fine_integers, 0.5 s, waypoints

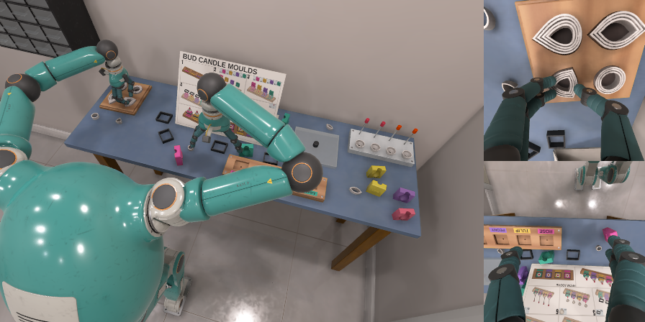R 333 -280 211, 0 0 -100, 0 100 0, 126, tips 0 -75 146, 12 74 147, -12 74 147. L 621 194 45, 1 0 -100, 98 -18 1, 26, tips 0 23 146, 12 -20 147, -12 -20 147. Base. Camera -185 -442 929, 55 8 -83, 19 -98 3
33251,-27963,21102,1,31404,3,12610,0,-7490,14558,1151,7364,14673,-1152,7364,14673,62063,19432,4484,24141,20025,117,2608,0,2313,14558,1151,-2041,14663,-1151,-1969,14656,0,0,0

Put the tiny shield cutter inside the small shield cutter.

33225,-27943,21088,1,31403,3,12610,0,-7487,14560,1152,7360,14675,-1151,7360,14675,57517,19474,5983,23385,20891,156,4112,0,2955,14554,1152,-2813,14666,-1151,-2842,14653,-7,-12,0
